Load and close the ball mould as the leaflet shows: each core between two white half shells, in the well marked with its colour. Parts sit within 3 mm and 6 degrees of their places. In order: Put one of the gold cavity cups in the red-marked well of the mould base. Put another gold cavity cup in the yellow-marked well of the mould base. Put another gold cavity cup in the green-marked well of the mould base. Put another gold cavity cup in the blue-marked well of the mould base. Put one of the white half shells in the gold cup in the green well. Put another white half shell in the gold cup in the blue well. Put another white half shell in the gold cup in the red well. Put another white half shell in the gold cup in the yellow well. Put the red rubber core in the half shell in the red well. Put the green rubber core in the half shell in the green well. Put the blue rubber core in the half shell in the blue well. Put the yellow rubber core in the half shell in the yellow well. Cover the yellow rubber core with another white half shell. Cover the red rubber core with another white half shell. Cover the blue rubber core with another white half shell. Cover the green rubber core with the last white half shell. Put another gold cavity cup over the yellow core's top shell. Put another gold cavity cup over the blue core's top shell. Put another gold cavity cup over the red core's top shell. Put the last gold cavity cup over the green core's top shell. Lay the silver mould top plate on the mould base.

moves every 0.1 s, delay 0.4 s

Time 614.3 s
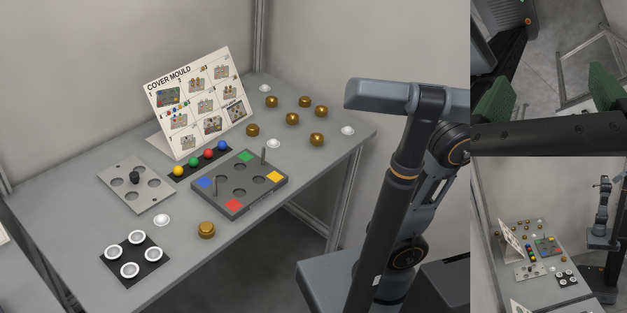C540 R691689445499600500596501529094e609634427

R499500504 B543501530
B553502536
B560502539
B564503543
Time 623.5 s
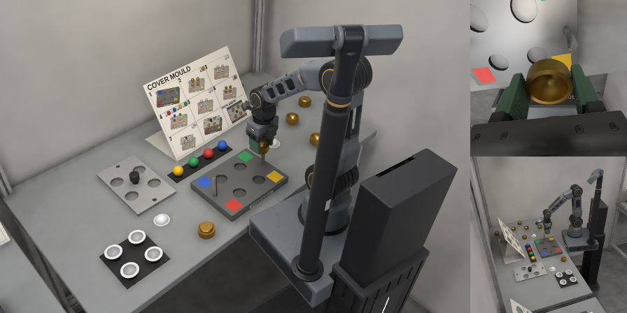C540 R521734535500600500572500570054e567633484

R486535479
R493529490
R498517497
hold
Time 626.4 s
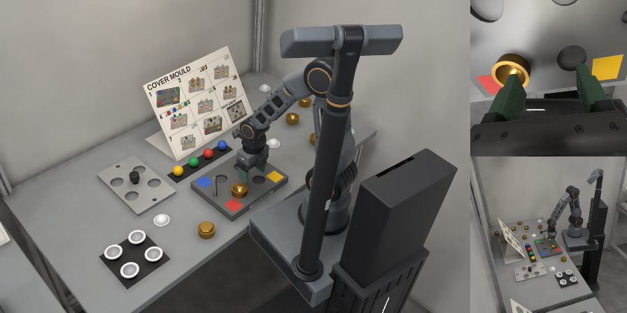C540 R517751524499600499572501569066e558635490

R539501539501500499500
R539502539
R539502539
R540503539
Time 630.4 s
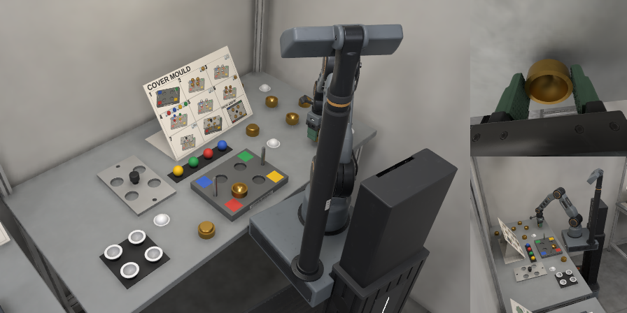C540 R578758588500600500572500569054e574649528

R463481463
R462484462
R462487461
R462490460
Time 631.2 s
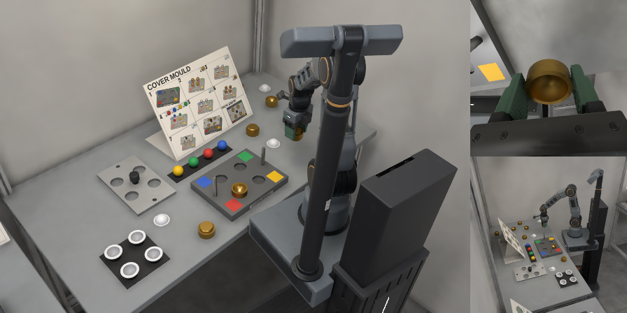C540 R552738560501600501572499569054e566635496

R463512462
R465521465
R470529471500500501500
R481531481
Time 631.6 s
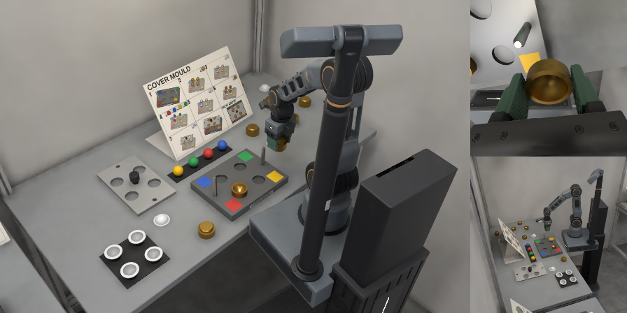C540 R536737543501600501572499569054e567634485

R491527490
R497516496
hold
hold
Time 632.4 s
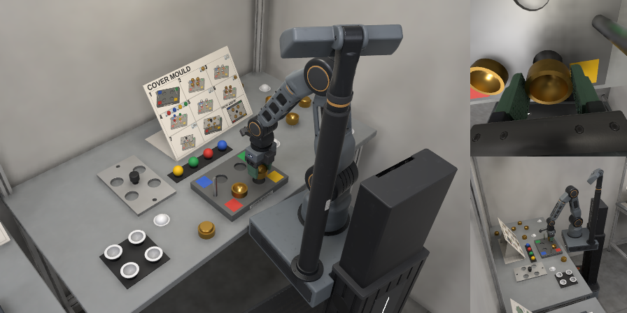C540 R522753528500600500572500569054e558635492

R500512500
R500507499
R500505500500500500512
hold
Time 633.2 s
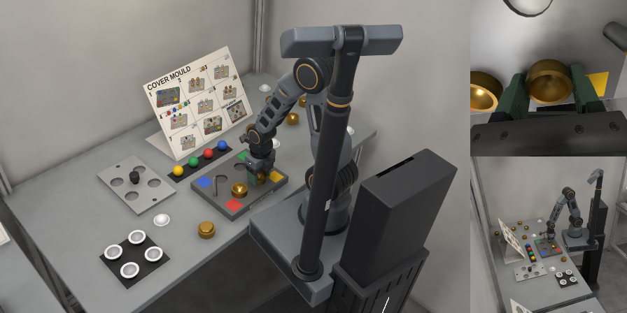C540 R522760528500600500572500569054e553637497

hold
hold
R500485500
R500468501
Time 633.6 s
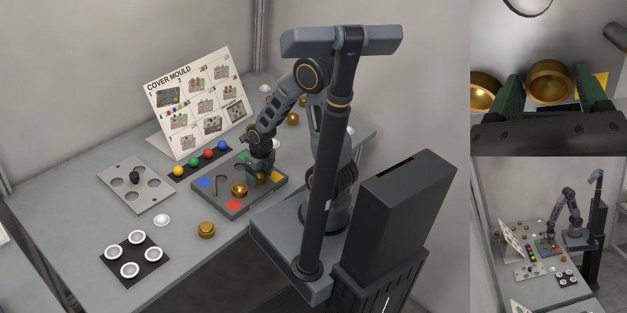C540 R522760528500600500572500569066e552637497

R502455504
R505453510
R510462524
R516475537
R520489547
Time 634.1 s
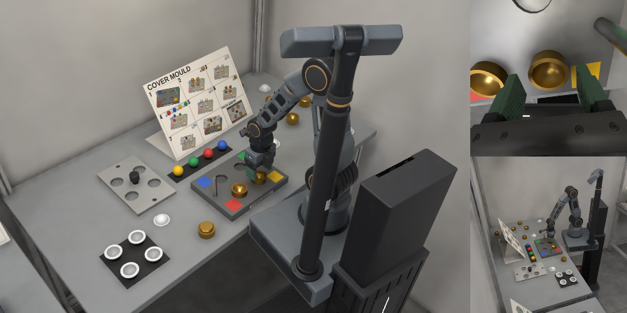C540 R522752528500600500572500569066e557635493

R521497551
R522500552
R523500553
R523500552
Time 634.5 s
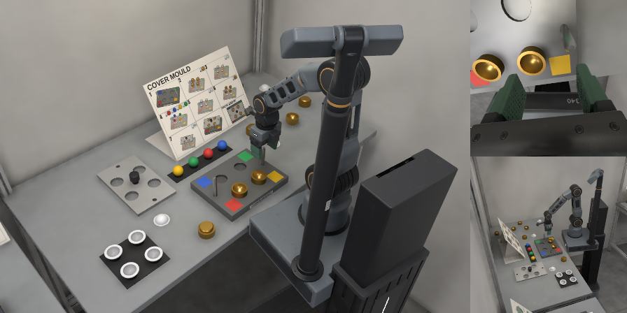C540 R526738540499600500572500569066e565634486

R522501552
R522501552
R523501553
R523501553
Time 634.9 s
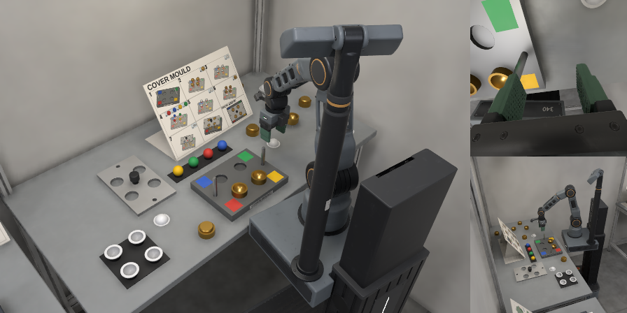C540 R535737561499600500572501569066e562635497

R522501552
R522504552
R522507552
R521512551
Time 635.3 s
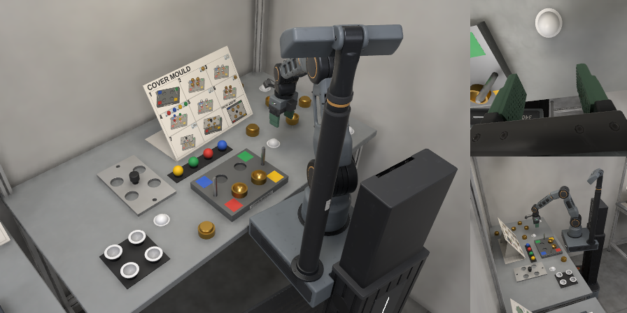C540 R544737582499600499572501569066e561640511

R521518549
R519528543
R515535535
R509536522
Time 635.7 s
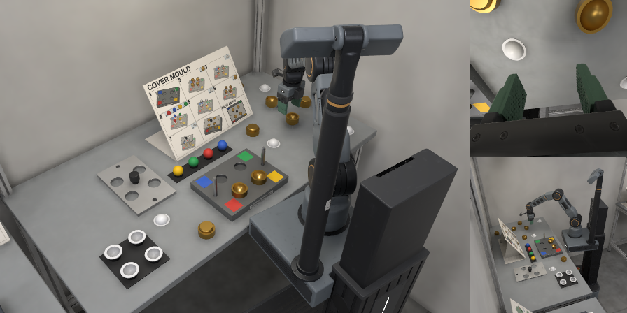C540 R552739604499600499572501569066e563649527

R504531510
R502519503
R501507501
hold
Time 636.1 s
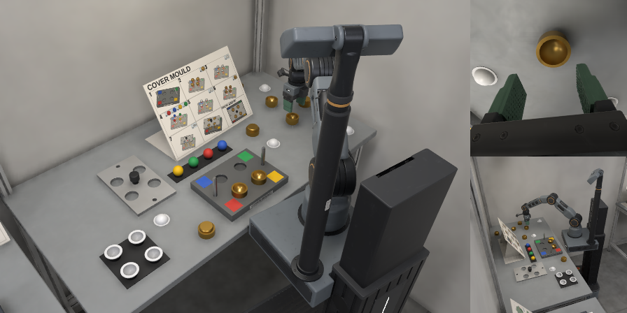C540 R559750620499600499572501569066e565663542

hold
R498510501
R496519501
R497521501
R499515500500500500460
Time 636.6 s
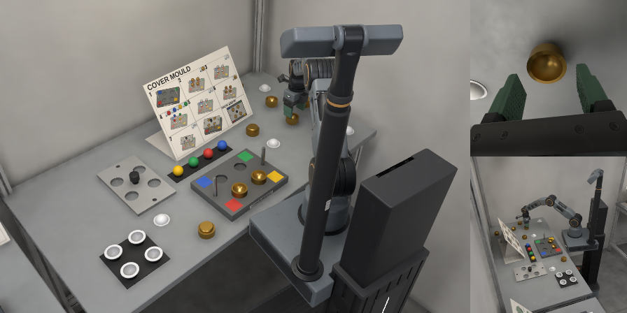C540 R560757621500600500572500569066e565668546

R500510500500500500460
R500506500500500500460
hold
R500500500500500500460
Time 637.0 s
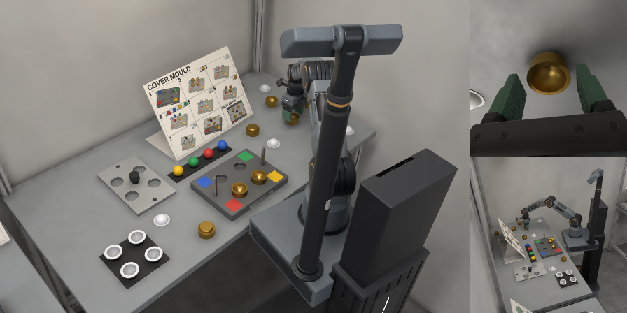C540 R558763622500600500572500569066e564671548

R500500500500500500460
R500500500500500500490
R500500500500500500490
R500500500500500500490
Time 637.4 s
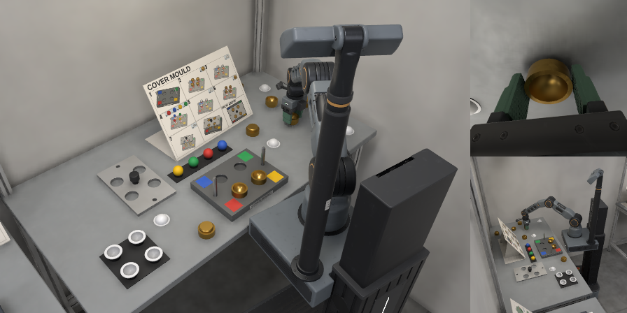C540 R558766622500600500572500569054e564673549

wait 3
R495489493
R489479485
R479476472
R472481460
R468486454
R468488453
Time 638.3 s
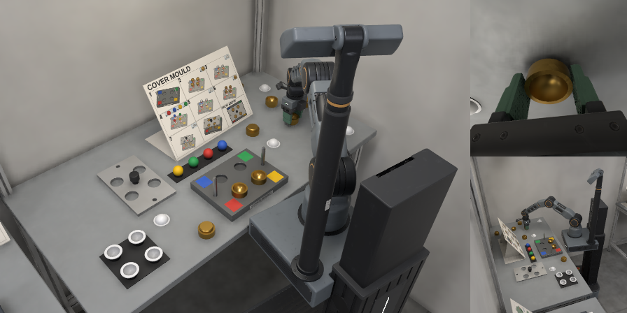C540 R558765621500600500572501569054e564671548

R468491454
R467491453
R467492453
R467492453
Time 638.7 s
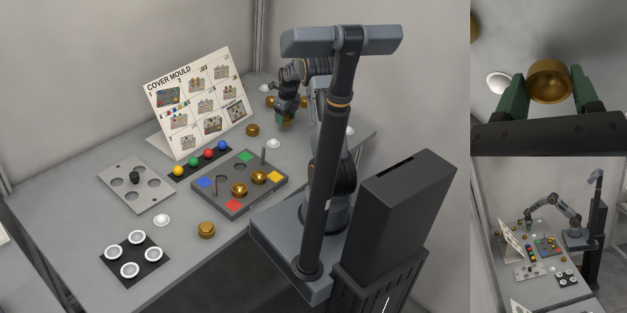C540 R548757606500600500572500569054e560658537

R466493452
R466494453
R466495453
R467495453
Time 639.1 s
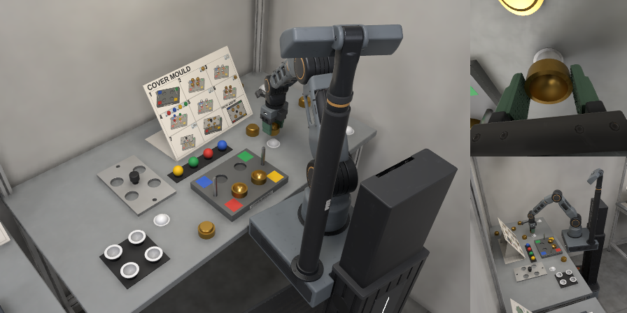C540 R535754586500600500572500569054e555648525

R467496453
R468498455
R473503463
R480505473
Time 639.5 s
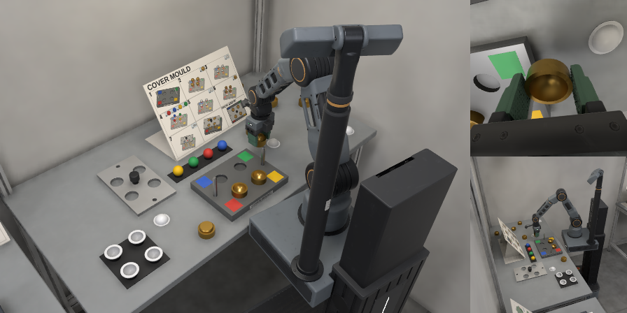C540 R521751566500600501572499569054e551643513

R489504485
hold
hold
hold
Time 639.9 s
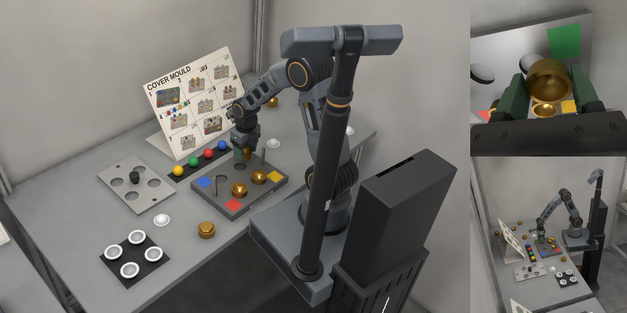C540 R508751548500600501572499569054e548640504

hold
R500508501
R500516501
R500517501
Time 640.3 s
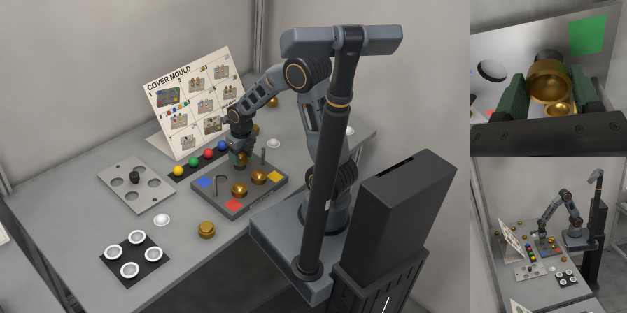C540 R506753544500600500572500569054e547640503

R500512500
R500508500
R500505500500499500513
R500502500
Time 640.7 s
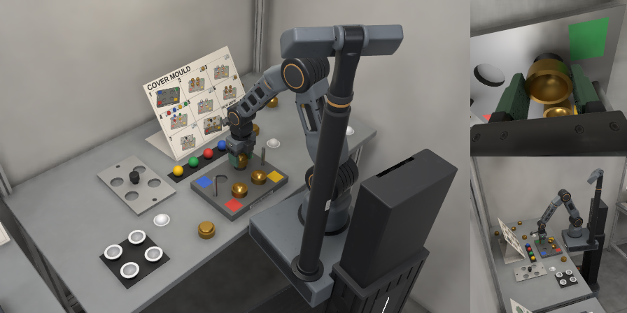C540 R506756545500600500572500569054e545641505

R500500500500500500500
hold
hold
hold
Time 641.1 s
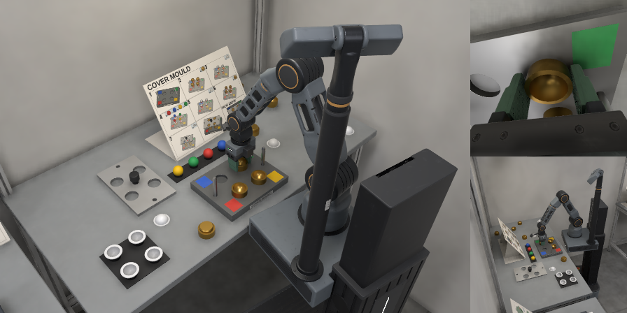C540 R506760545500600500572500570054e543643508

hold
hold
hold
hold
R501485501
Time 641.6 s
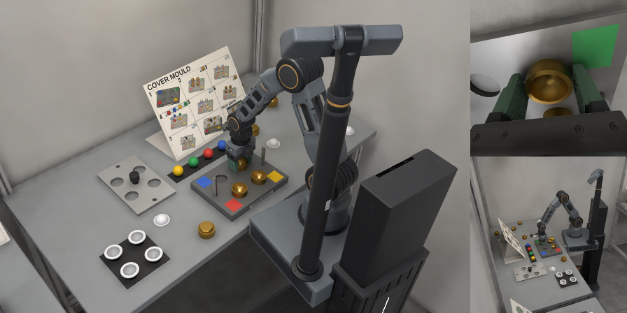C540 R506760545500600500572500570063e543643508

R502472506501501501500
R508474523502502503500
R513486542503503503500
R517494553503504503500
R518497553504504503500
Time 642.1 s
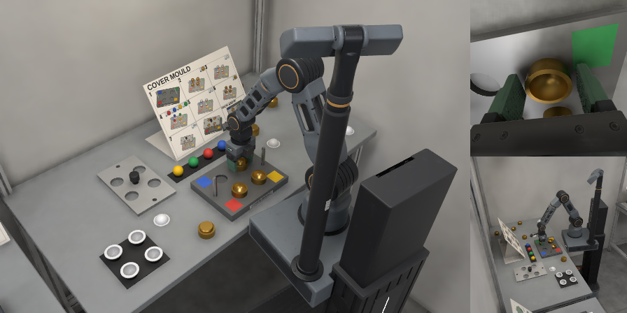C540 R506759545500600500572500570067e544642507

R518498553505504503500
R517499554505504503500
R517499555505504503500
R518500554505503503500
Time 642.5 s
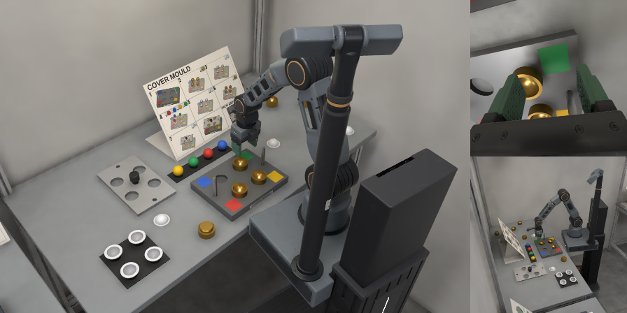C540 R510751559496600504574501567067e549641509

R518500555505504503500
R518501554505504503500
R518501554505504503500
R518501554505504503500
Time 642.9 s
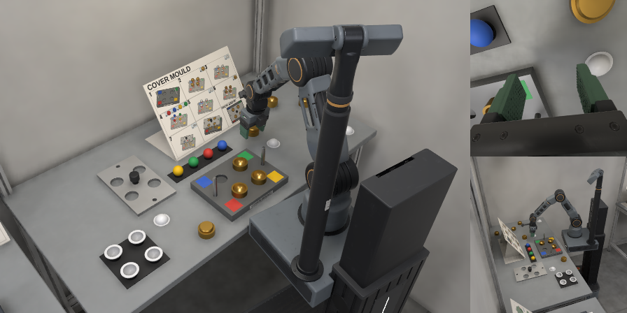C540 R517750582492599510578500562067e550646519

R517502554505504503500
R517503554506504503500
R517503554506504503500
R518504554505504503500
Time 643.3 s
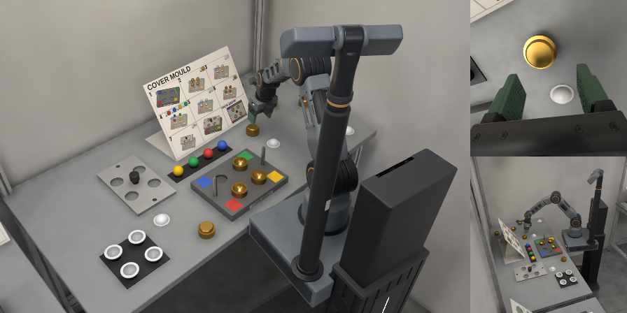C540 R524750604488598517581500558067e553653530

R517505554505504503500
R517507552505503502500
R514509543504502501500
R509510530502501501500
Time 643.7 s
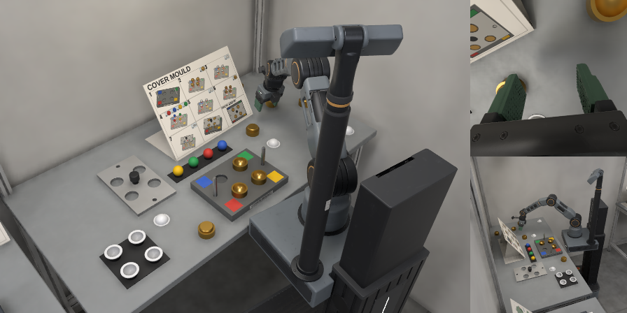C540 R531751627485596524585500553067e556664541

R504507516501501501500
R501503506
hold
R500500500501500500500
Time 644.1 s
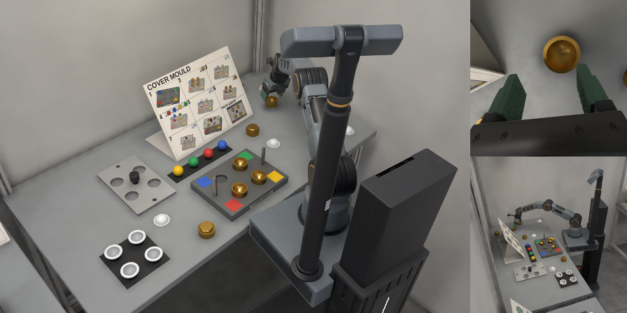C540 R538754647483594530587500550067e559681552

hold
hold
R499511503
R499521507
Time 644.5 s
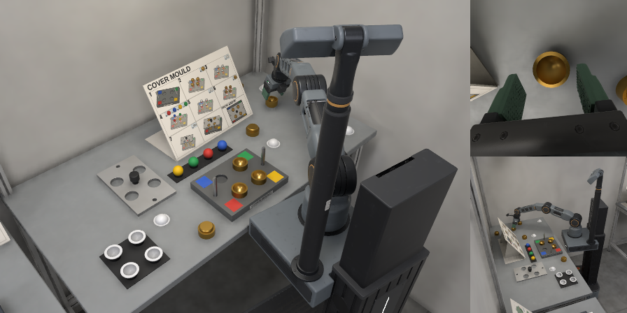C540 R539756651482594531587501549067e559687555

R498524507
R498517506500500500460
R498510503500500500460
R499506502500500500460
